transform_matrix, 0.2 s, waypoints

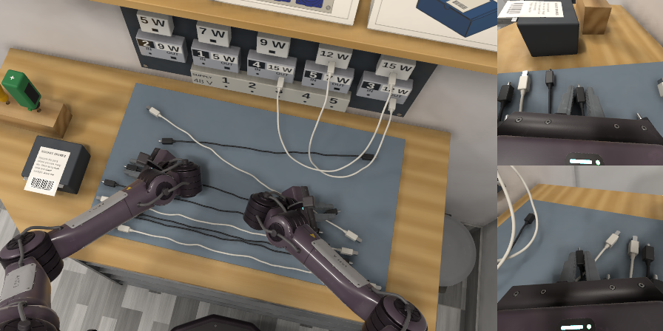R 513 -195 27, 32 -76 -57, -92 -39 0, 14. L 523 308 21, 19 80 -57, 97 -22 0, 21. Base. Camera 149 -68 1202, 35 7 -93, 21 -98 0
right matrix: 0.217 -0.922 0.320 0.513 -0.525 -0.387 -0.758 -0.195 0.823 -0.003 -0.568 0.027; gripper: 0.014
left matrix: 0.127 0.975 0.185 0.523 0.555 -0.224 0.801 0.308 0.822 0.001 -0.569 0.021; gripper: 0.021
base: 0.000 0.000 0.000

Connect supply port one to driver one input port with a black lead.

right matrix: 0.218 -0.922 0.320 0.513 -0.525 -0.387 -0.758 -0.195 0.823 -0.003 -0.568 0.027; gripper: 0.000
left matrix: 0.127 0.974 0.186 0.523 0.558 -0.225 0.799 0.308 0.820 0.002 -0.572 0.019; gripper: 0.000
